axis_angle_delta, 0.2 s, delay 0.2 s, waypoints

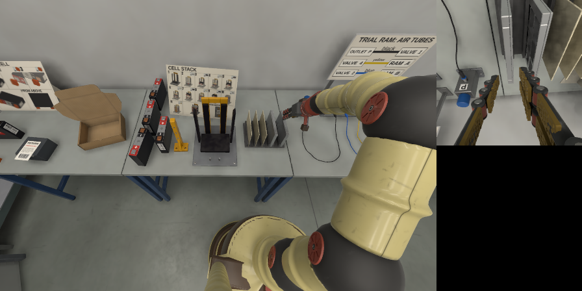R 685 -60 197, 50 10 -86, -15 99 2, 36. Base. Camera 44 202 895, 49 9 -86, 17 -98 0

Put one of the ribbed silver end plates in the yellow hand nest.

position: 0.1 0.0 -0.5; rotation: -0.51 -0.73 0.45 1.1
